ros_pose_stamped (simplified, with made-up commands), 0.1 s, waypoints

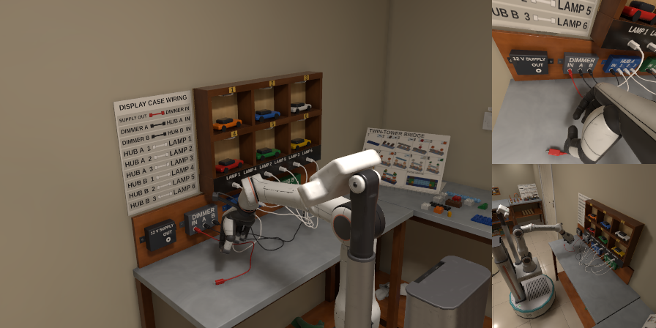R 599 7 85, 3 37 -93, 84 -51 -18, 6, tips 24 47 154, 25 87 156, 9 62 105, -14 57 94, -30 56 84. Base. Camera -484 790 835, 73 -61 -31, -65 -76 -4
pose: {position: {x: 0.5987, y: 0.0070, z: 0.0849}, orientation: {x: -0.863, y: -0.468, z: -0.103, w: 0.161}}
gripper: {position: 0.0058}
thumb: {thumb_x: 0.0242, thumb_y: 0.0472, thumb_z: 0.1542}
index: {index_x: 0.0250, index_y: 0.0870, index_z: 0.1564}
middle: {middle_x: 0.0093, middle_y: 0.0617, middle_z: 0.1053}
ring: {ring_x: -0.0140, ring_y: 0.0572, ring_z: 0.0939}
little: {little_x: -0.0301, little_y: 0.0557, little_z: 0.0843}
base: {forward: 0.0000, left: 0.0000, turn_left: 0.000}

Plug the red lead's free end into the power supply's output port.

pose: {position: {x: 0.5732, y: 0.0157, z: 0.0599}, orientation: {x: -0.794, y: -0.562, z: -0.142, w: 0.185}}
gripper: {position: 0.0064}
thumb: {thumb_x: 0.0234, thumb_y: 0.0473, thumb_z: 0.1542}
index: {index_x: 0.0255, index_y: 0.0854, index_z: 0.1571}
middle: {middle_x: 0.0092, middle_y: 0.0619, middle_z: 0.1049}
ring: {ring_x: -0.0141, ring_y: 0.0575, ring_z: 0.0933}
little: {little_x: -0.0302, little_y: 0.0560, little_z: 0.0837}
base: {forward: 0.0000, left: 0.0003, turn_left: 0.000}
